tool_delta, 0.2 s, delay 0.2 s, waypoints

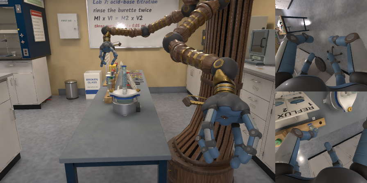R -241 222 1596, 8 91 -41, -83 -17 -53, 39, tips 0 -30 179, 146 0 157, 0 29 179, -146 0 158. L 221 303 431, -22 67 -71, -62 46 64, 70, tips 0 45 179, 45 0 179, 0 -45 179, -45 0 179. Base. Camera 522, 0 28 96, 100 1 0

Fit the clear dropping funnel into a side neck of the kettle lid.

R430494518509518517500t500500500i501500500m500500500r499500500 L500501500500500500501t500500500i501500500m500500500r500500500 B500500500
